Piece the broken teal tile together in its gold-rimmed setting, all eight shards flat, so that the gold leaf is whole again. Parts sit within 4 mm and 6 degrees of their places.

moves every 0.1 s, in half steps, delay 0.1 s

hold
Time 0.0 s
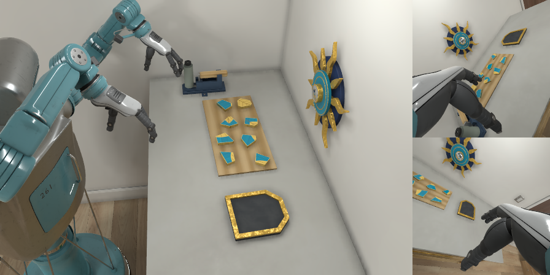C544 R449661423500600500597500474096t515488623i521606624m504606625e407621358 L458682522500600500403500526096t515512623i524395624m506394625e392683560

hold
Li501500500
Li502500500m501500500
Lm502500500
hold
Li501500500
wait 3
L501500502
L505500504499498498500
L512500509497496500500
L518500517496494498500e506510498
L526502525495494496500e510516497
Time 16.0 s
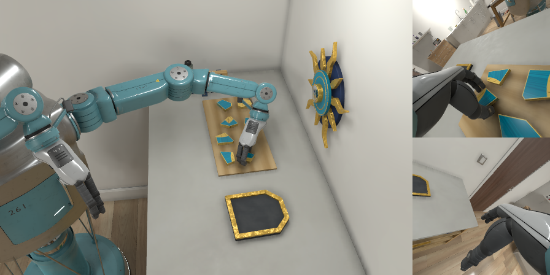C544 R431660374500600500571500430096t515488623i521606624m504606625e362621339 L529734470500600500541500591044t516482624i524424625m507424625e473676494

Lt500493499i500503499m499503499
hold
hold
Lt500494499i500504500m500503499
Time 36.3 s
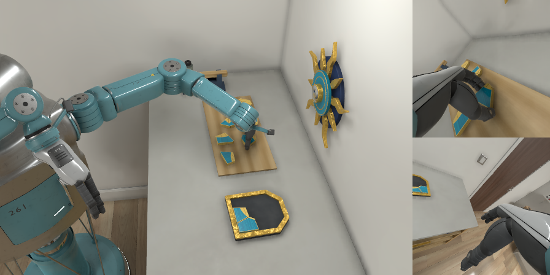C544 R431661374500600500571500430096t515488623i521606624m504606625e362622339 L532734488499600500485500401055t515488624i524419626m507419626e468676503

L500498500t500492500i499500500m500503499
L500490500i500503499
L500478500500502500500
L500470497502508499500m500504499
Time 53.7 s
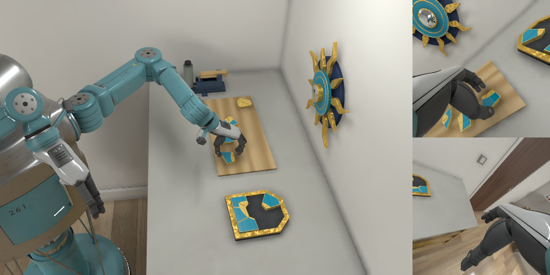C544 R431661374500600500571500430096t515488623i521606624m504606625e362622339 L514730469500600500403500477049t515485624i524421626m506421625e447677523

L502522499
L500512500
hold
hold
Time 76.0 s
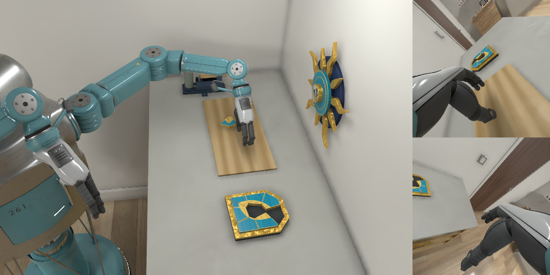C544 R431660374500600500571500430096t515488623i521606624m504606625e362622339 L524722489502600494472506596062t515492624i524415625m506414625e450673521

L467504627508502501500
L473510607507502502500
L478516584507502502500
L487522547
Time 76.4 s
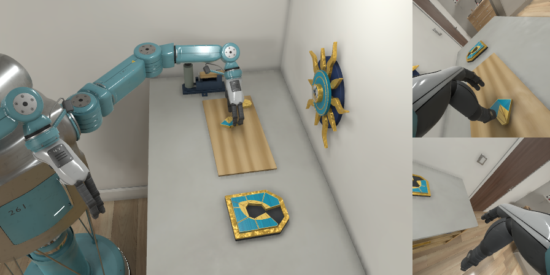C544 R431660374500600500571500430096t515488623i521606624m504606625e362622339 L518724512501600499473502596062t515492624i524415625m506414625e447673523

L496522521
L499516506
L500510500
hold
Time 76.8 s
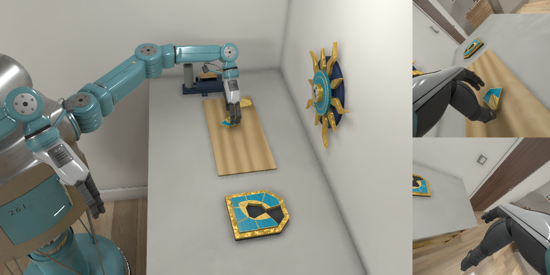C544 R431661374500600500571500430096t515488623i521606624m504606625e362622339 L518727515500600500474500596062t515492624i524415625m506414625e447674523

hold
hold
L502516499
L502530499501500502500
L502530499
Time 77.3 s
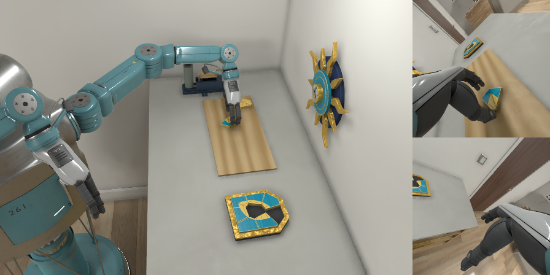C544 R431660374500600500571500430096t515488623i521606624m504606625e362622339 L518729515500600500474500596062t515492624i524415625m506414625e447674523

L502522499
L500512500
hold
hold
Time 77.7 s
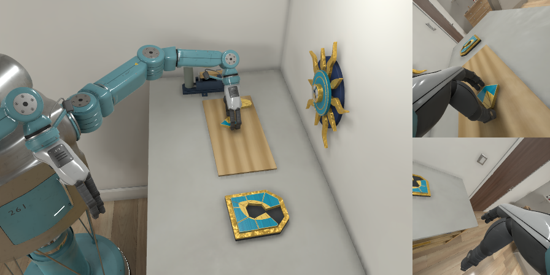C544 R431661374500600500571500430096t515488623i521606624m504606625e362622339 L518734514500600500474500596062t515492624i524415625m506414625e448675522

hold
Lt500494500i500506500m500506500
Lt500489500i500511500m500511500
Lt500488500i500512500m500512500
Lt500496500i500501500m500502500
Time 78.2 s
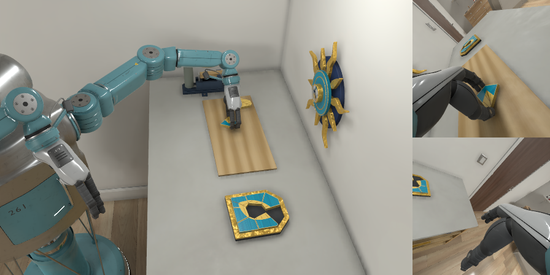C544 R431661374500600500571500430096t515488623i521606624m504606625e362622339 L518734514500600500473500596047t515485625i524422626m506424625e448675522

Lt501495499i499501499m500499499
hold
L500494500t501493499i499505499m500503499
L500484500i500506500
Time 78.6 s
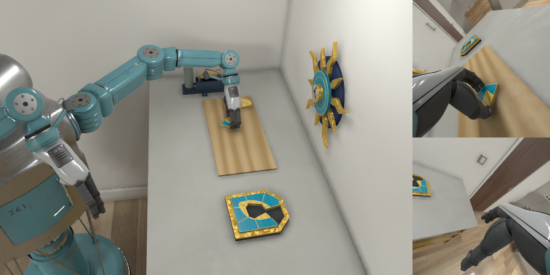C544 R431661374500600500571500430096t515488623i521606624m504606625e362622339 L518734514500600500473500596047t515483624i524421625m506422625e448675522

L501470494500496500500t500495500
L504456482500490500500
L512452456500480500500
L522460422500470500500
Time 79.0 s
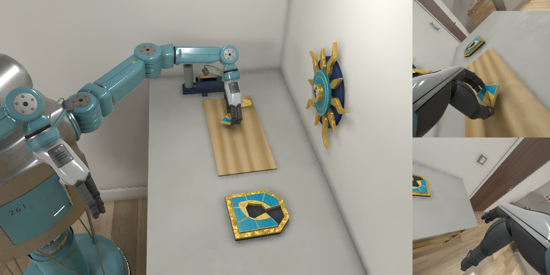C544 R431660374500600500571500430096t515488623i521606624m504606625e362622339 L519725510500600500466499594046t515484625i524422625m506424625e445673524

L528476394500462500500e488492507
L533488381499456498500
L535496377499454498500
L534498375497454500500
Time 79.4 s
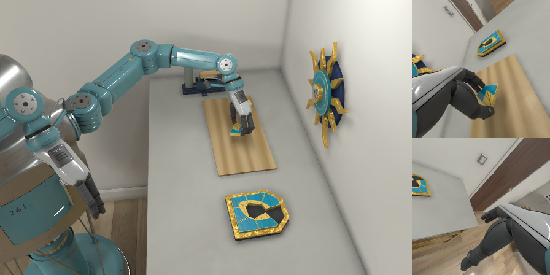C544 R431661374500600500571500430096t515488623i521606624m504606625e362622339 L525722490500600501443499582046t515484625i524422625m506424625e444671525

L535500372497454500500
L535500372499454498500
L535500372499454498500
L536500374497454500500
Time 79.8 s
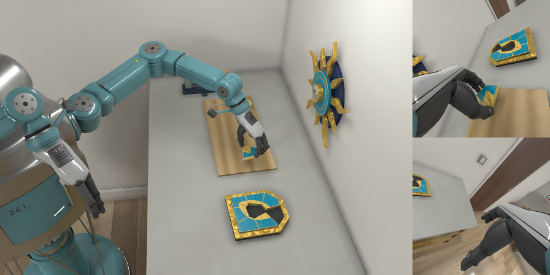C544 R431660374500600500571500430096t515488623i521606624m504606625e362622339 L533722459500600501417499556046t515484625i524422625m506424625e456670516

L537500375499454498500
L535500377499454498500t501493499i499504499m500501500
L535500377499454498500e573542393
L535502377500454500500e568532374
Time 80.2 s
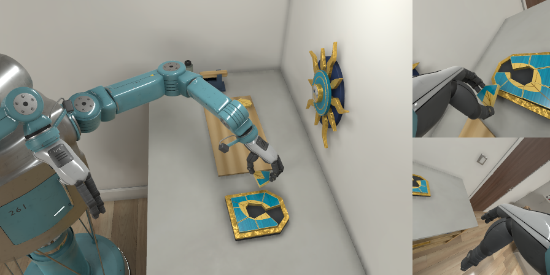C544 R431661374500600500571500430096t515488623i521606624m504606625e362622339 L539722436499600500405500530046t515484624i524422625m506424625e468678503

L530508390500458500500e554524378
L524518415502466499500e533516401
L516522448502478499500e517512435
L508520477499486498500e506510468
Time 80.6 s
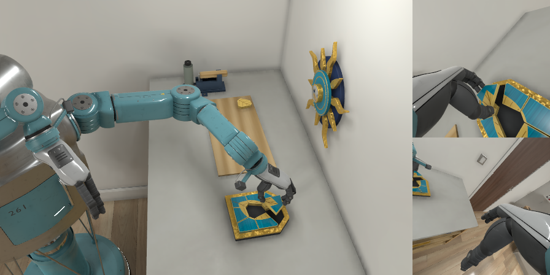C544 R431661374500600500571500430096t515488623i521606624m504606625e362622339 L545725414500600500400500501046t515484624i524422625m506424625e480684476

L501518494
L500512500500498500500
L500508500
hold
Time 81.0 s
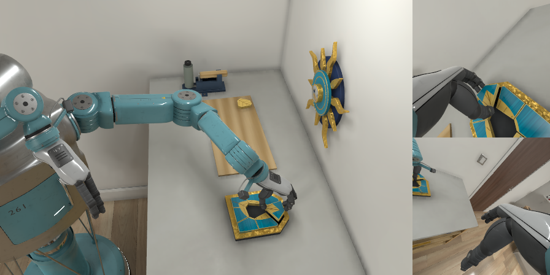C544 R431661374500600500571500430096t515488623i521606624m504606625e362621339 L546728413500600500400500498046t515484624i524422625m506424625e480685474

hold
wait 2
L501502502499498498500
L501504502497498500500
L500506503
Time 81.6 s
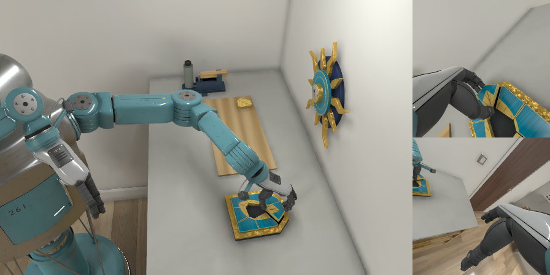C544 R431661374500600500571500430096t515488623i521606624m504606625e362621339 L546728413500600499400500498046t515484624i524422625m506424625e480685474

L500508500
L500508500
L500508500
L500506500
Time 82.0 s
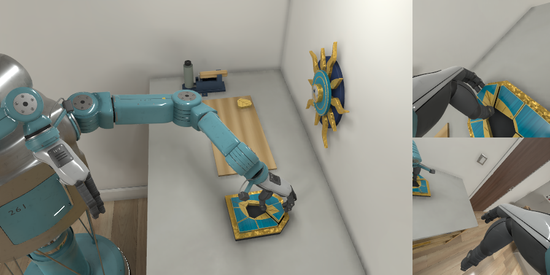C544 R431661374500600500571500430096t515488623i521606624m504606625e362621339 L546730413500600499400500497046t515484624i524422625m506424625e480686475

hold
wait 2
Lt500497500i500502500m500501500
L500498500t500499500i500501500m500501500
L500496500t500501500i500499500m500499500
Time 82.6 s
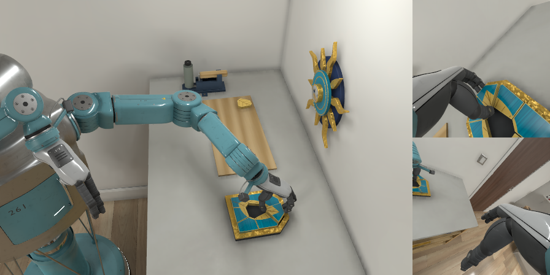C544 R431661374500600500571500430096t515488623i521606624m504606625e362621339 L546731413500600499400500497046t515484624i524422625m506423625e480686475

Lt500502500i500498500m500498500
L500496500t500502500i500497500m500497500
L500494500t500504500i500497500m500496500
L500490500t500503500i500499500
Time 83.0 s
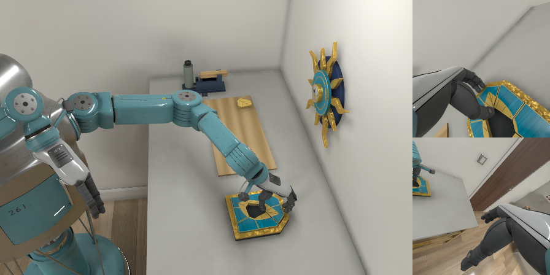C544 R431661374500600500571500430096t515488623i521606624m504606625e362621339 L546730413500600499400500497050t515486624i524420625m506422625e480686475

L500486500
L500484500m500499500
L500484500m500499500
L500488500
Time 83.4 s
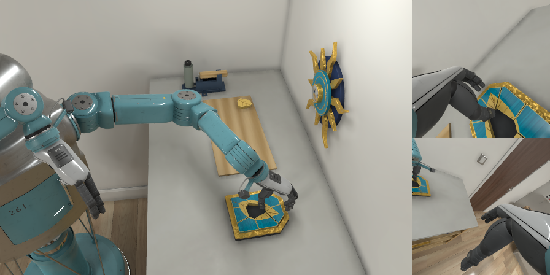C544 R431661374500600500571500430096t515488623i521606624m504606625e362621339 L546728413500600499400500497055t515488624i524418625m506419625e480685475

L500492500
hold
hold
hold
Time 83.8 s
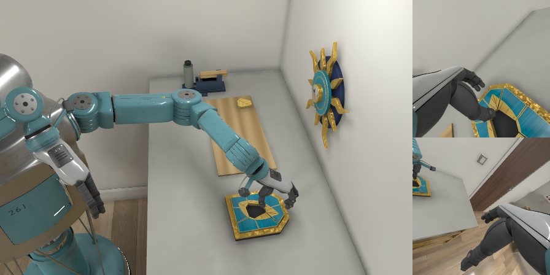C544 R431661374500600500571500430096t515488623i521606624m504606625e362621339 L546726413500600499400500497056t515489624i524418625m506418625e480684475

L499492506t500504500i500495500m500496500
L498484514500498500500
L494482539m500496500
L491488569500498500500
L490494600500498500500
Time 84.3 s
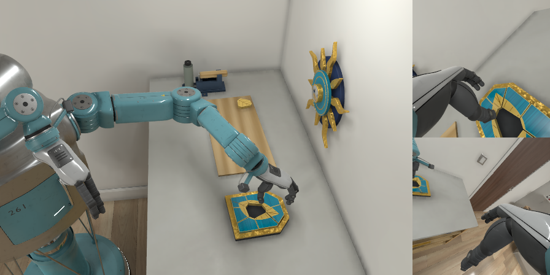C544 R431661374500600500571500430096t515488623i521606624m504606625e362621339 L545723417500600499400500496063t515492624i524414625m506414625e479683478

L488496621500496500500
L485498628
L484500629501496502500
L485500631501496502500
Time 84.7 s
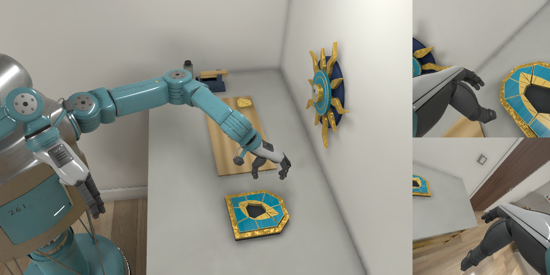C544 R431661374500600500571500430096t515488623i521606624m504606625e362622339 L542722444500600498400500494064t515492624i524414625m506413625e469678502

L485500631501496502500
L487500630500496500500e435464566
L485500628500496500500e437474557
L485498628500496500500e439476548
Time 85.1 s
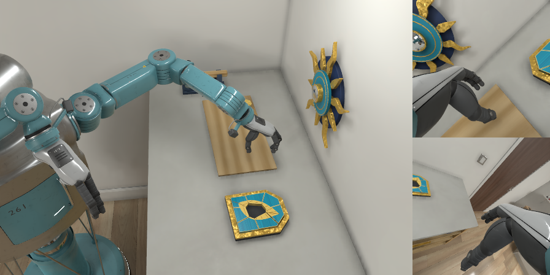C544 R431661374500600500571500430096t515488623i521606624m504606625e362622339 L540722469500600499400500491064t515492624i524414625m506413625e458671514

L485498631500496500500
L485502631501496502500
L487500630501496502500
L487500630
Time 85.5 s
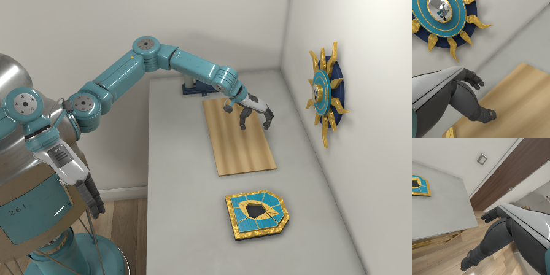C544 R431661374500600500571500430096t515488623i521606624m504606625e362622339 L536722500500600499401500488064t515492624i524414625m506413625e443665524

L484500629500496500500
L484502629502496499500
L486506625503496500500e483516510
L489512603
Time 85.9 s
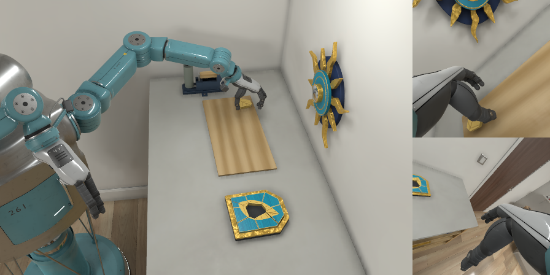C544 R431661374500600500571500430096t515488623i521606624m504606625e362622339 L533722524500600499401500486064t515492624i524414625m506413625e438665527

L492518573500498500500
L495520541
L498520517
L499516506
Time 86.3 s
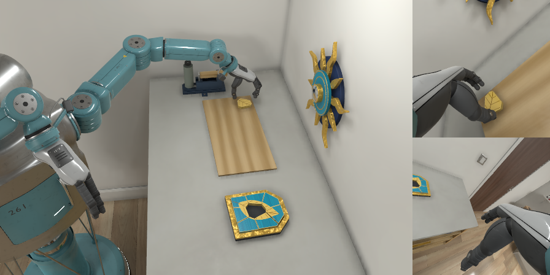C544 R431661374500600500571500430096t515488623i521606624m504606625e362622339 L532725541500600499401500484064t515492624i524414625m506413625e437669528

L501510502
hold
hold
hold
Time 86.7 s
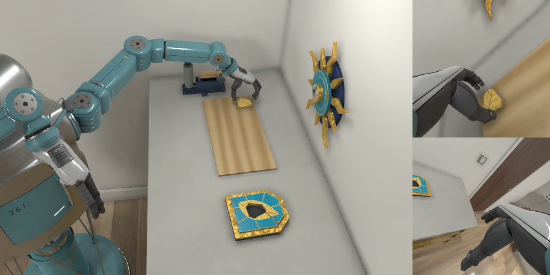C544 R431661374500600500571500430096t515488623i521606624m504606625e362621339 L532728542500600500401500484064t515492624i524414625m506413625e437670528

L499514498501498502500
L500528497
L502530499
L501522502
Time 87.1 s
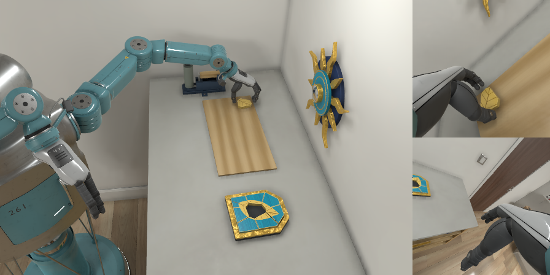C544 R431661374500600500571500430096t515488623i521606624m504606625e362621339 L532732541499600500401499484064t515492624i524414625m506413625e438670528

L500512500
hold
hold
hold
Lt500494500i500506500m500506500
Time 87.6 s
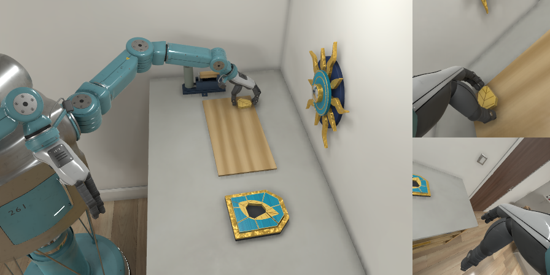C544 R431661374500600500571500430096t515488623i521606624m504606625e362621339 L532734541499600500401500484064t515492624i524414625m506413625e438671527

Lt500489500i500512500m500511500
Lt500489500i500512500m500512500
Lt500497500i500501500m500501500
Lt501495500i499500500
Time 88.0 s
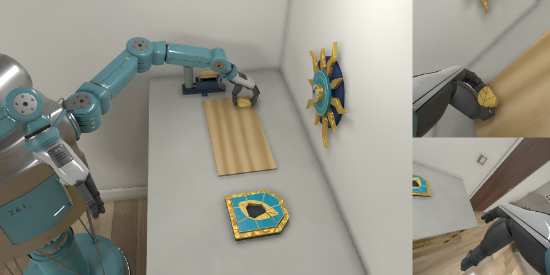C544 R431661374500600500571500430096t515488623i521606624m504606625e362621339 L532734541499600500401499484050t515487625i524421625m506423625e438671527

hold
L500494500t501493499i500504499m500502499
L500484500i500505499
L500466490i500506500m500504500
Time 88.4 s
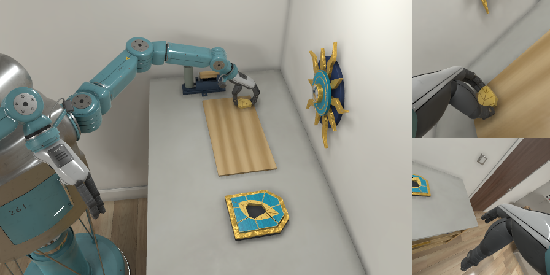C544 R431661374500600500571500430096t515488623i521606624m504606625e362621339 L532733541499600500401499484050t515484625i524420625m506420625e438670528

L501450472502498499500m500503500
L500448440502496499500
L500462400500494500500t500493500
L501480374500492500500e505480494
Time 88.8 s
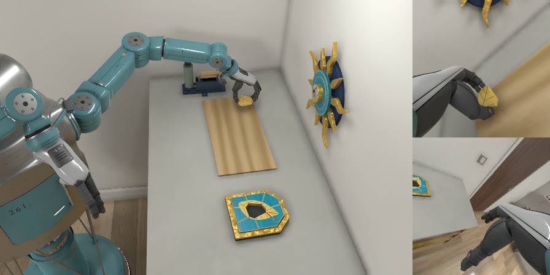C544 R431660374500600500571500430096t515488623i521606624m504606625e362621339 L532723529500600501402500481049t515485624i524421626m506422625e436664528

L501494367500492500500
L503498366497492500500
L501500367497492500500
L501500367498494501500
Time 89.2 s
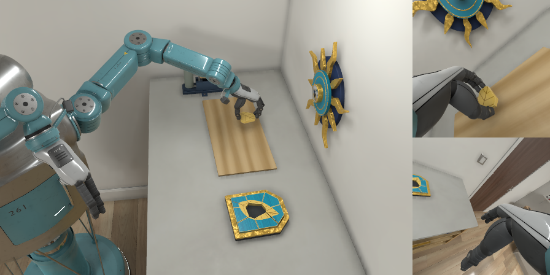C544 R431660374500600500571500430096t515488623i521606624m504606625e362622339 L532722504500600501403500476049t515485625i524421626m506422625e440663526

L503500366498494501500
L501500364500492500500
L500500366499492498500
L501500367497492500500
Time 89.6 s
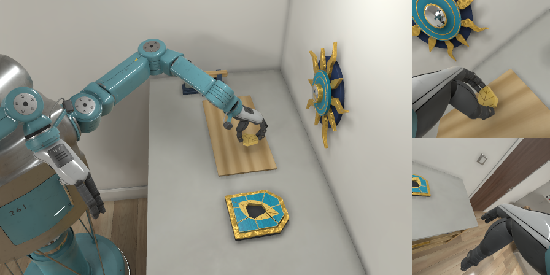C544 R431660374500600500571500430096t515488623i521606624m504606625e362622339 L532722475500600501404500471049t515485625i524421626m506422625e452667519

L501500367498494501500
L501500367500494500500
L501500367500492500500e569546401
L501502367500492500500e562538392
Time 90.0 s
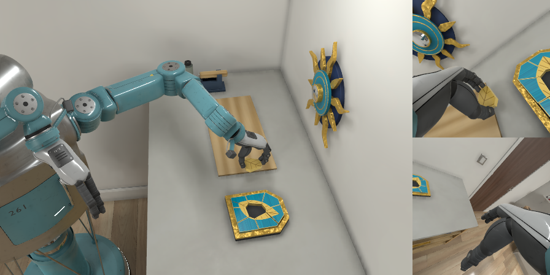C544 R431660374500600500571500430096t515488623i521606624m504606625e362622339 L532722443500600500406500465049t515485625i524421626m506422625e471680498

L503502366500494500500e553532383
L500510380500494500500e539528389
L500516403e525520409
L498520437500498500500
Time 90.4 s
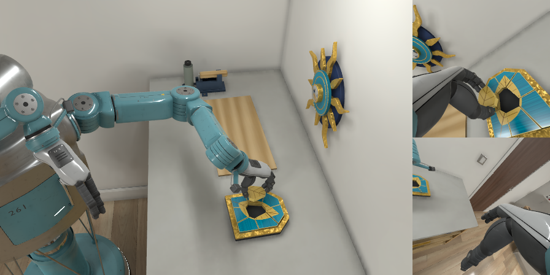C544 R431661374500600500571500430096t515488623i521606624m504606625e362622339 L532724418500600500408500461049t515485625i524421626m506422625e480686475

L500522470500498500500
L501518492
L502514499
L500508500
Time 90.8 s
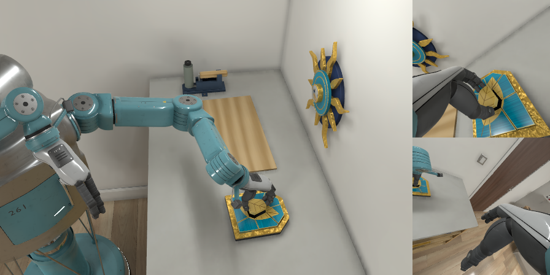C544 R431660374500600500571500430096t515488623i521606624m504606625e362622339 L532728414500600500408500460049t515485625i524421626m506422625e480688471

hold
hold
hold
L499502498500498500500t502493499m500501500
L500504497500496500500
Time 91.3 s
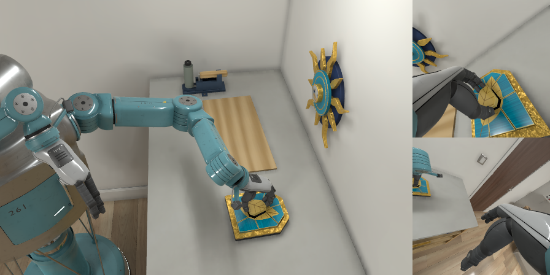C544 R431661374500600500571500430096t515488623i521606624m504606625e362622339 L532728414500600500409500460049t515485625i524421626m506422625e480688471

L500506497500496500500
L500506500
L500508500
L500508500
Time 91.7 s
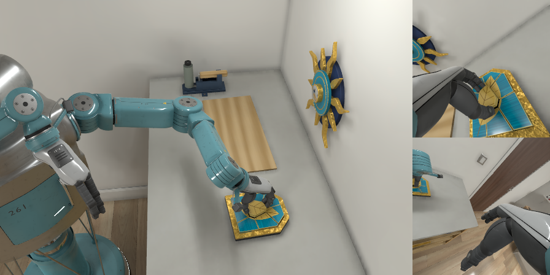C544 R431661374500600500571500430096t515488623i521606624m504606625e362622339 L532730414500600500409500458049t516485625i524420626m506421625e480689471

hold
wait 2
Lt500497500i500503500
L500498500t499500500i500501500m500501500
L500496500t500501500i500499500m500499500
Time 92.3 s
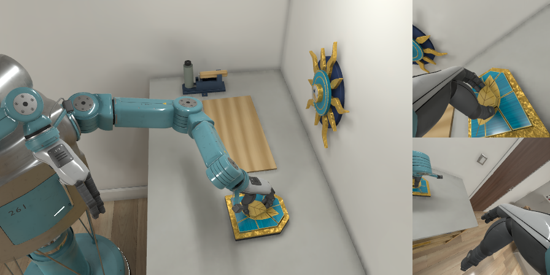C544 R431661374500600500571500430096t515488623i521606624m504606625e362622339 L532730414500600500409500458049t516485625i524420626m506421625e480689471

Lt500501500i500498500m500498500
L500496500t501502500i500497500m500497500
L500494500t500504500i500497500m500496500
L500490500t500503500
